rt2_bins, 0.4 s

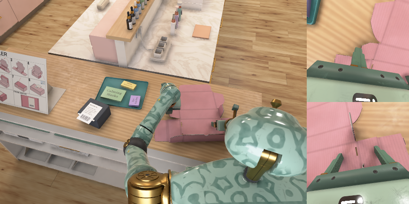R 539 -123 18, 63 0 -78, 0 -100 0, 94. L 608 154 38, 26 1 -97, 0 -100 -1, 0. Base. Camera -141 220 1007, 64 1 -76, -1 -100 -2

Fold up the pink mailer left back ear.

0 128 128 128 128 128 128 35 128 108 146 121 128 126 254 128 128 128
